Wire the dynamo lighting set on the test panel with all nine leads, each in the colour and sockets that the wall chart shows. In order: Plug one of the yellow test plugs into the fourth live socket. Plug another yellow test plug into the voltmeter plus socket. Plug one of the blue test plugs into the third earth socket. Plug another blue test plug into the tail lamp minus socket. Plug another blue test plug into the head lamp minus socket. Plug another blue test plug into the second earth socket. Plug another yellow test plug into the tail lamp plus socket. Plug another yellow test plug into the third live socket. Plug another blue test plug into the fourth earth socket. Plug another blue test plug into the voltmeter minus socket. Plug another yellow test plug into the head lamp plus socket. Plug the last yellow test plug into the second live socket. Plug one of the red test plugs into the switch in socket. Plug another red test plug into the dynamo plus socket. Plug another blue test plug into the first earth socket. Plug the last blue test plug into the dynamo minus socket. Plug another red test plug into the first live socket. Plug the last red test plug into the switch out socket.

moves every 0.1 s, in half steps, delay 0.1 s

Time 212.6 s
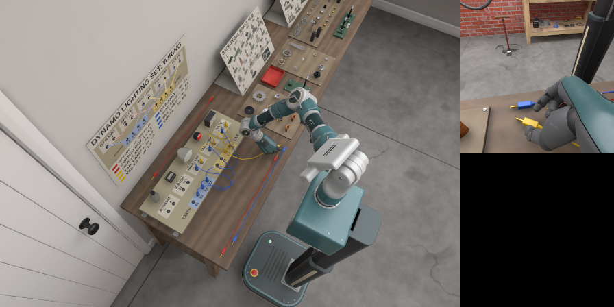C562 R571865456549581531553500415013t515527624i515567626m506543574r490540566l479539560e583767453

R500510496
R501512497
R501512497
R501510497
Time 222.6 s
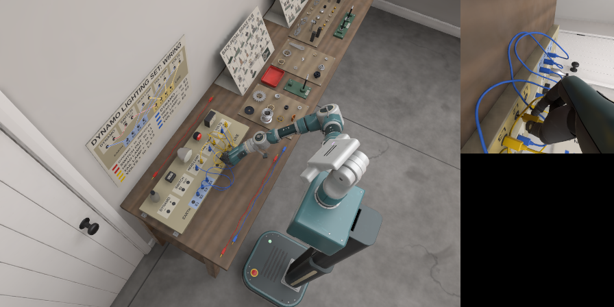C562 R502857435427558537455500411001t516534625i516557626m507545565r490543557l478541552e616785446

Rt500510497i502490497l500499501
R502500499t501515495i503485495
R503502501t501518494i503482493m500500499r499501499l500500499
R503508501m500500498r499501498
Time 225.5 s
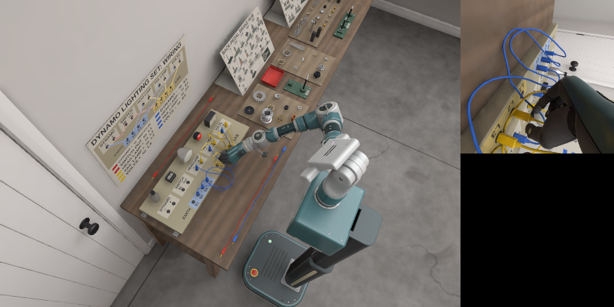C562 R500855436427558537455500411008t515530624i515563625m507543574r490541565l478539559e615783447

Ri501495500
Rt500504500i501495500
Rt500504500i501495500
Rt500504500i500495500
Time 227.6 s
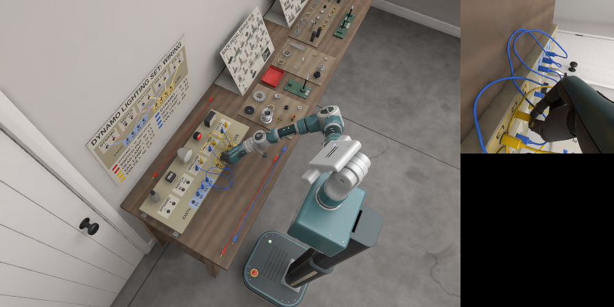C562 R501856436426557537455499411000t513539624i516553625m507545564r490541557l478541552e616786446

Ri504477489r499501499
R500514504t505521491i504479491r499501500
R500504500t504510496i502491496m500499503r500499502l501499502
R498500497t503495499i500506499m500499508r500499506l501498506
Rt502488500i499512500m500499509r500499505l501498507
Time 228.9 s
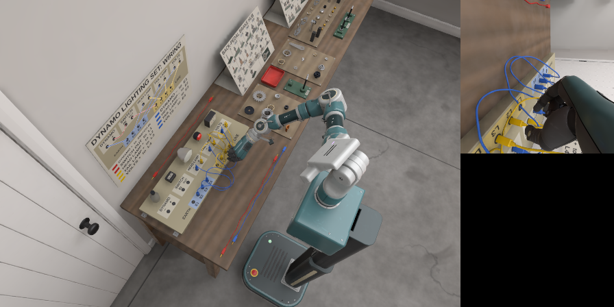C562 R512849434434574515479502402013t515527624i515567625m506543574r490540566l479539560e615769453

R570494507507448459500
R570496507512450459500
R568500508516452459500
R569502505521452461500
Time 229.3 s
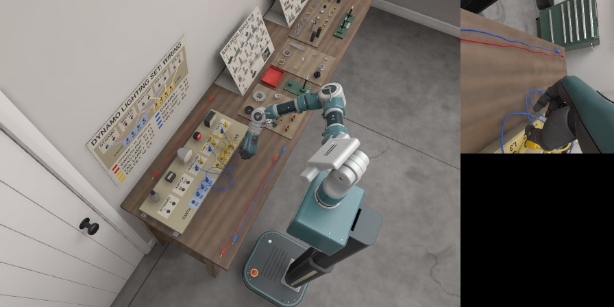C562 R527848436454589499517508402013t515527624i515567625m506543574r490540566l479539560e613763455

R566504504526454460500
R568508503529458458500
R565510502531460457500
R564512501533462456500
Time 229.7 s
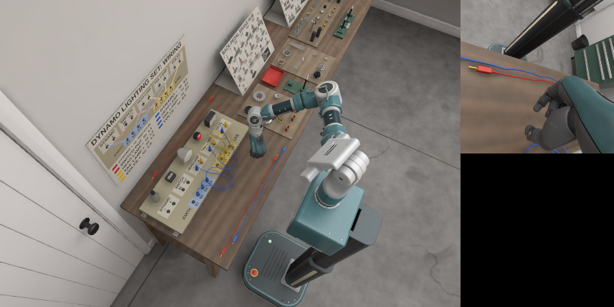C562 R542850438479598506549516414013t515527624i515567625m506543574r490540566l479539560e608761456

R564514501534464454500
R564520499534466454500
R561526498534468454500
R555534497534470454500
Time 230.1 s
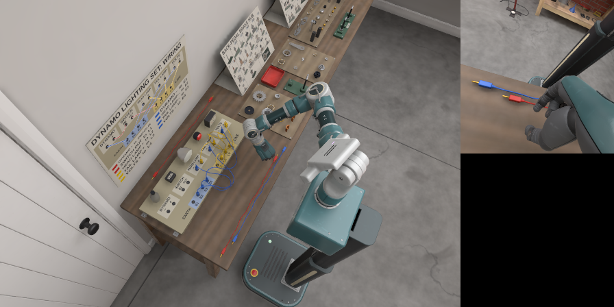C562 R557853439506596527574514434013t515527624i515567625m506543574r490540566l479539560e600763456

R544538496533472456500e428536485
R528540493527476462500
R515536494521484472500
R508528493512492484500
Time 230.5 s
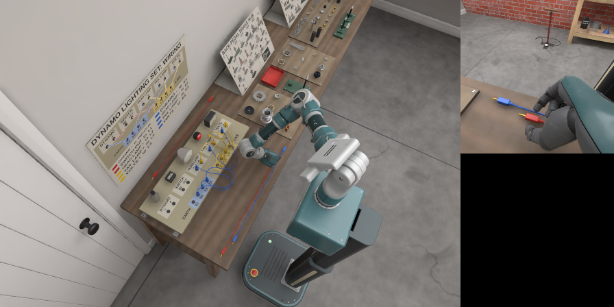C562 R565861440525583549587503451013t515527624i515567625m506543574r490540566l479539560e587770453

R505516497
hold
R501502497500500500500
hold
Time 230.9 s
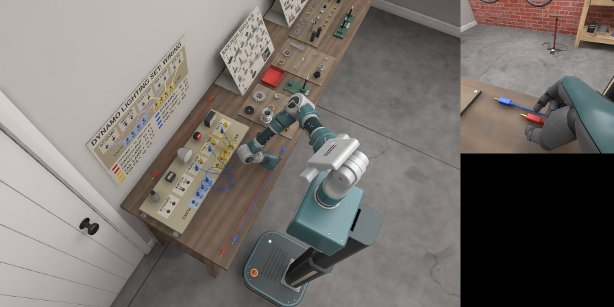C562 R566864440528580553588501453013t515527624i515567625m506543574r490540566l479539560e582774451

hold
R501498497
hold
R504498495
R508500493
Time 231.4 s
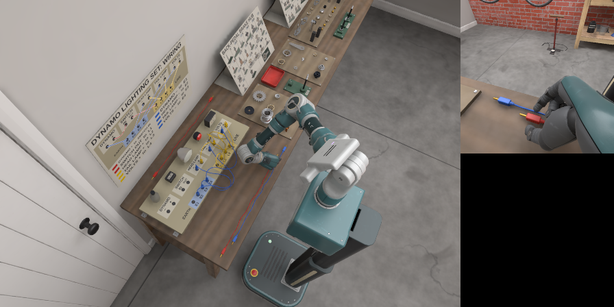C562 R566864440528580553588500453013t515527624i515567625m506543574r490540566l479539560e582774451

R511502491498500501500
R512502493
R512502493
R508506493
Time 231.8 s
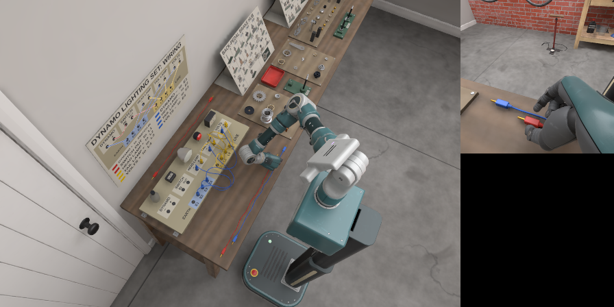C562 R568865439528581552588500453013t515527624i515567625m506543574r490540566l479539560e583774451

R503510494
R501512497
R501510497
R501510497
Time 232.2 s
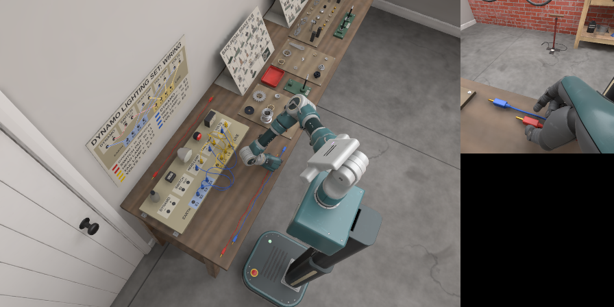C562 R569867438528581552588500453013t515527624i515567625m506543574r490540566l479539560e583775451

R501510497
R501512497
R501512497
R501512497
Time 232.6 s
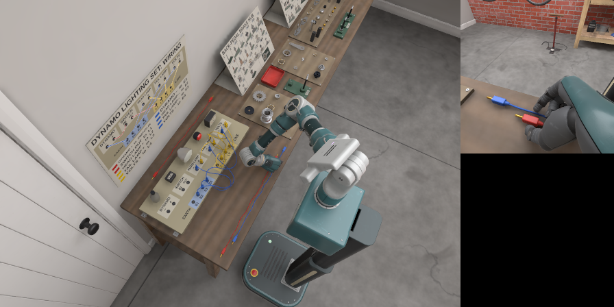C562 R569869438528581552588500453013t515527624i515567625m506543574r490540566l479539560e582777450

R501508497
R502498499t500502500i500497500
Rt500507498i501492498m500500498r500500498l500500498
Rt500513497i501487497m501500497r500500497l501500497
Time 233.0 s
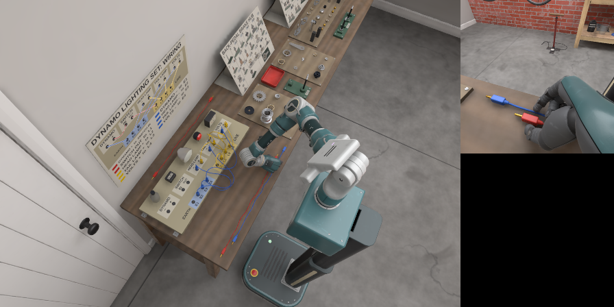C562 R569870438528581552588500453011t516528624i516566625m506543574r490540566l479539560e582777450

Rt500512497i501488496m500500497r500500497
R500498496m500500497r500500497l501501497
Rt500508498i501492498m500500497r500500497
Rt500501500i500499500m500500497r500500497l500500498
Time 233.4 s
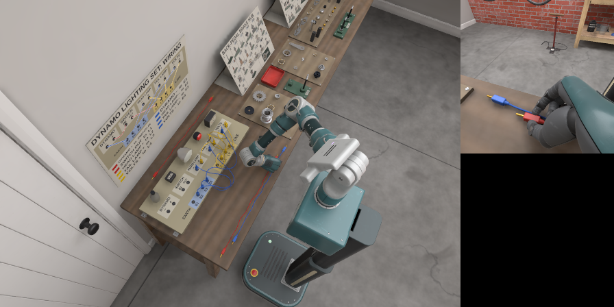C562 R569870438528581552588500453001t515535623i516558623m506543570r490540562l479540556e582777450

Rt501500500i500501500m500500497r500500497l500500498
R501500497t500502500i500499500m500500497l500500498
Ri500498500r500501498
Rm500501498l500501499
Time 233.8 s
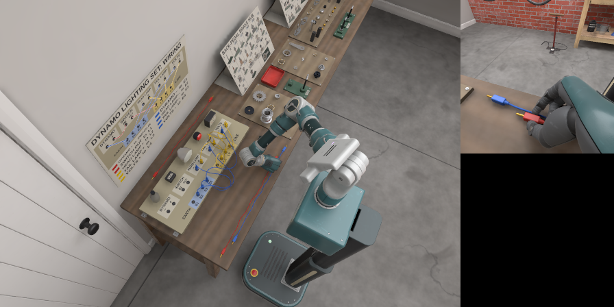C562 R569870438528581552588500453001t515535623i516559624m506543566r490540559l479540553e582777450

Rt500504499i500496499
Rt501506498i501494498m500501498r500501499l500501499
Rt501508498i501493498l500501499
Rt501506498i501494498r499501498
R500494496t500503500i500497500
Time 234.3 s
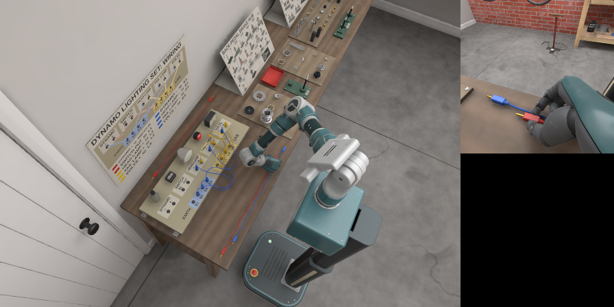C562 R569870438528581552588500453001t516535623i516558624m506545564r490542557l478541552e582777450

R496480493498500501500t500504499i500496499r500501500
R485460485491502505500t500503499i500497499
R465440478479506512500t500504499i501496499m500500501r500500501l500500501
R443428472464512518500t501505499i501495499
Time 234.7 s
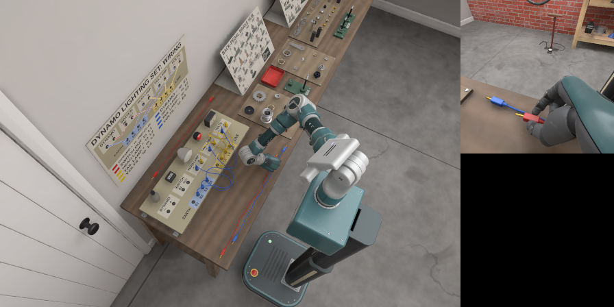C562 R567864436526584548588500452001t515535623i516559625m506545564r490543557l478542552e583775451

R421430469455518525500t501507498i501493498
R407438465449520531500t501508498i501492498m500500499r500501499l501500499
R399448463449522535500t500509497i501491497
R396456462450524537500t501510497i502489496
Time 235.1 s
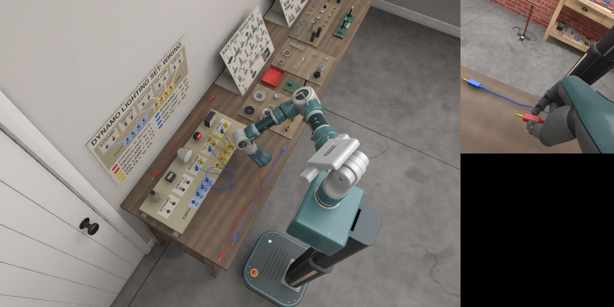C562 R549851429512598515581499442001t515536624i516558625m507545564r490543557l478542552e587768454

R394464463451526539500t501512496i502488495r500500499
R395470460454528541500
R394474458458532544500i502489496
R393478457461536545500m500501499
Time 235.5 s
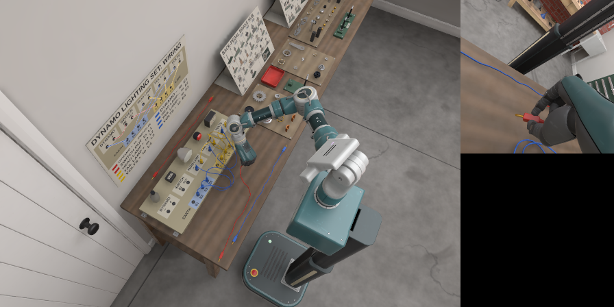C562 R526843420484597482569498428000t515536624i516558624m507545563r490543556l479542551e588768454

R393482457465538545500
R392486455470542544500
R390490451473546542500e502534487
R389494450477550540500
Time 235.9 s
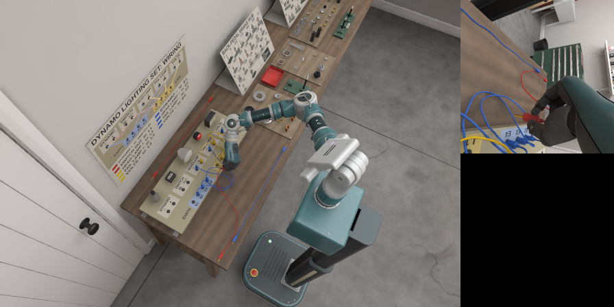C562 R502839411449581470547497412001t515536623i517558625m507546563r490543556l479542551e588773453

R388498448483554539500
R390502447489560534500
R389508445492564527500
R400512448497558520500
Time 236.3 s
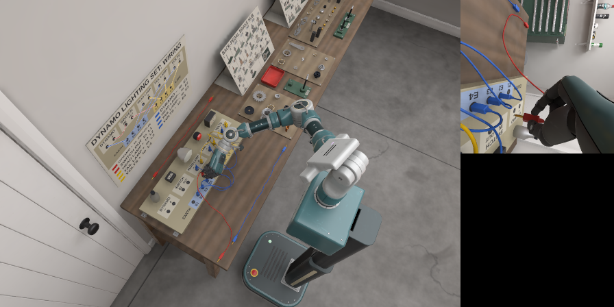C562 R477837403423562488510494401001t515536623i517558625m507546563r490543556l479542551e586781449

R428516458500544512500t503512496i501489496
R454514471501532506500
R467516473501526502500
R468512475501524502500
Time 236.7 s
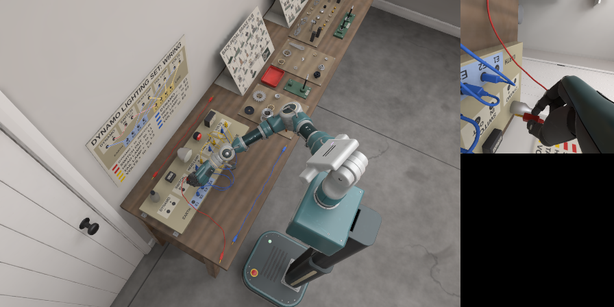C562 R463840397419557512480493402001t516536623i516558625m507546563r490543556l479542551e576782446

R468516479503526501500e403424486
R470536483505530497500
R478552485506532494500
R488546491504522495500
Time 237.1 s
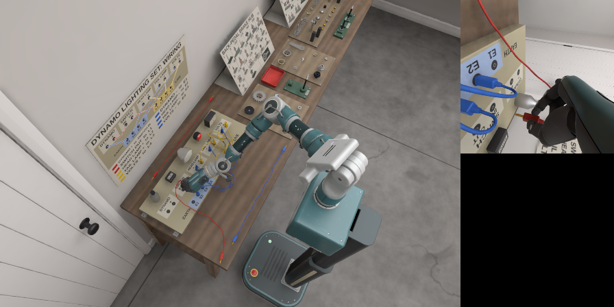C562 R456846394423557529462495408001t516536623i516558625m507546562r490543556l479542551e556768443

R500530496503510496500
R503514498t501509497i501491497
Rt501505499i500495499
Rt501504499i500497499m500499501
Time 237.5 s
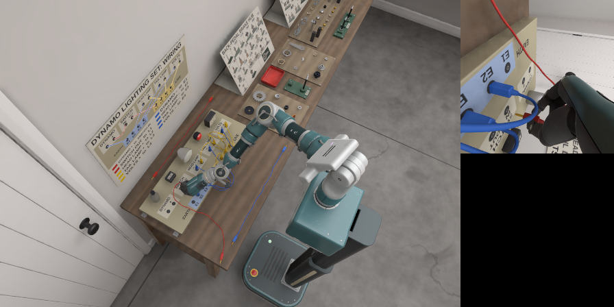C562 R456852394427558536455498411001t516536624i516558625m507546562r490543556l479542551e550770438

R500498496m500499502r500500501l500500501
Rt501504499
R501504497t501505499i501495499
R503508496499500503500
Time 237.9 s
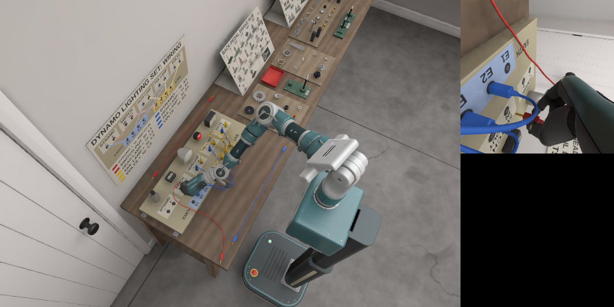C562 R456852394427558535455498411001t516535624i516559625m507544564r490543557l478542552e550770438

R502512495
R503512496501502502500
R502510495
R502510495
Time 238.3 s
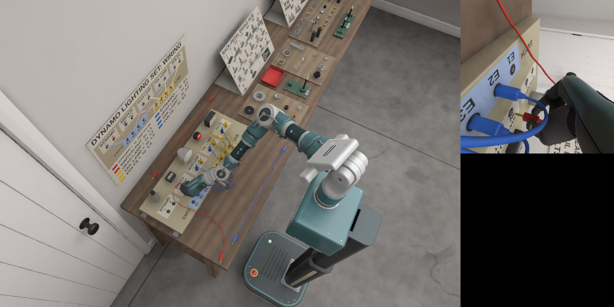C562 R456854394426557536454497411001t516536624i516559625m507544564r490543557l478542552e551773437

R501510497
R501508497t500505498i501494498m500500501r500499501
R501506497
R501504497e498504497
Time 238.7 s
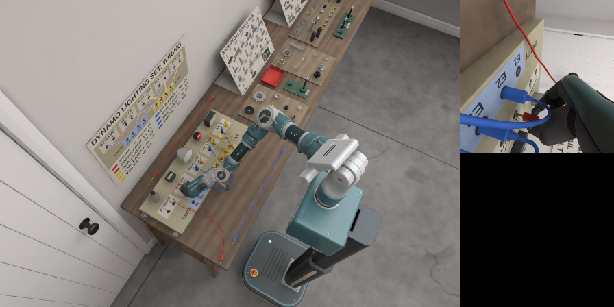C562 R456857393426557536454497411001t516536624i516559625m507544565r490542558l478542552e551775436

R501502497e499502498
Re500500500
hold
hold
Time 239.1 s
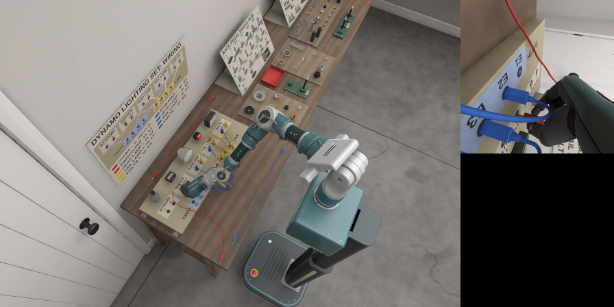C562 R456857393426557536454497411001t515535624i516558625m507544565r490542558l478542552e551775436

R502502499t500507498i500493498l500499501
R503504501t501512497i502488496
R504508503t501515496i502485495m500500499r500501499l500500499
R503512501t502518494i503482493r500501498
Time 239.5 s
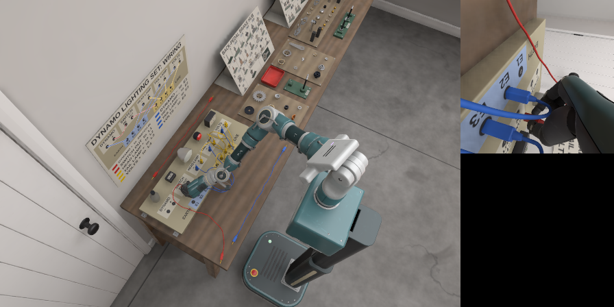C562 R456857394426557536454497411000t515536624i516558625m507544565r490542558l478541553e551775436

R504518503t503521492i504478491m500500498
R504522503t504524489i505474488
R503524505t505527487i506472486
R503526505t505530486i507469484m500501499
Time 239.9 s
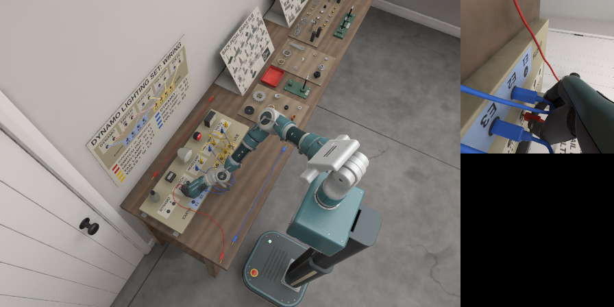C562 R456859394426557536454497411000t514538623i516558625m507544563r490543557l478541551e552778436

R502526508t505531485i507467483
R503526510
R507524508i507466482
R507524505
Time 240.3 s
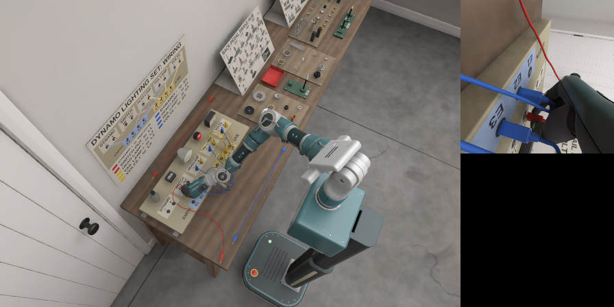C562 R456861394425556535455496411000t510539623i516560626m507545562r490543557l478541551e553780435

R507522505
hold
hold
R501508502e492494498
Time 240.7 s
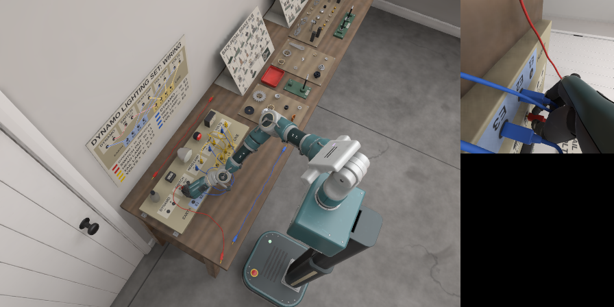C562 R457861394425556535455496411000t509540622i516560626m507545562r490543557l478541551e554781435

R499500498t508521491i505473488m500499503r500500501l501500501e488486500
R498498497t507505498i502490496m500500504r500499504l501498503e490488499
R501498497502500499500t505493501i500502499m499499509r500498508l500498505e495494498
R501488497t505491502i499504500m499499505l500499504e495486503
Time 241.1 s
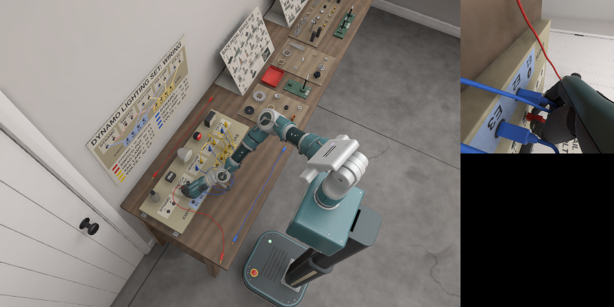C562 R456860394426557535454496411000t511537623i516559625m507545566r490542559l479540553e553779436

R498474497t504492501i499504500m500500503r500499505l500500502
R493468495t502494501m500500502l500500502
R492472493t500499500
R494484494t499501500m500500502
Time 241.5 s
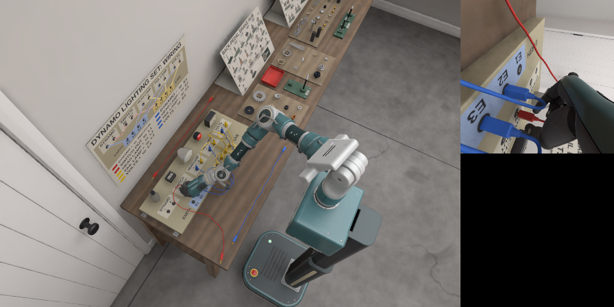C562 R456856394426557536455497411010t516529624i515564625m506544571r490540566l478539557e551775437

Rm500500502l501500502
Ri500499500
Rt500503500i500498500
Rt500505500i500496500m500500501
Ri500496500
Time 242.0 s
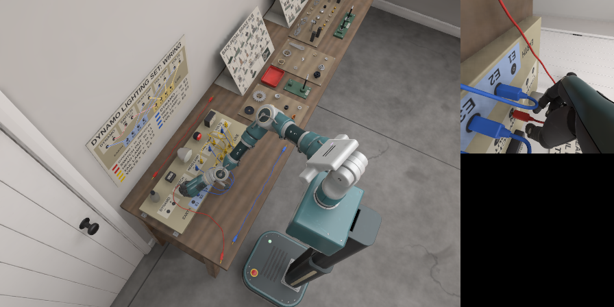C562 R455855394426557536455497411008t515530624i515563625m506544573r490540566l479539559e550773437

Rt500505500i501495500
Rt500504500i501495500
Rt500504500i501495500
Rt499505500i500495500
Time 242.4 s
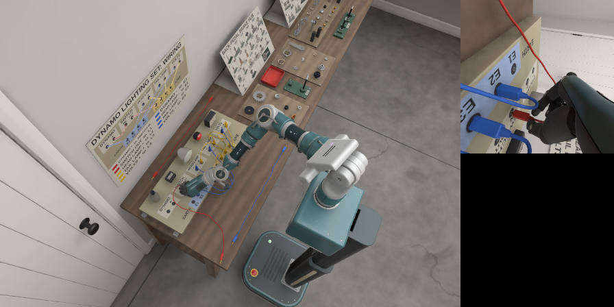C562 R455855394426557536455497411000t515536625i516558625m506544574r490540566l479539559e550773437

Rt499500500i500495500
Rt501509497i501492497m500500499
Rt502518494i503483494m500500497r500500497l500500497
Rt503525491i504478490
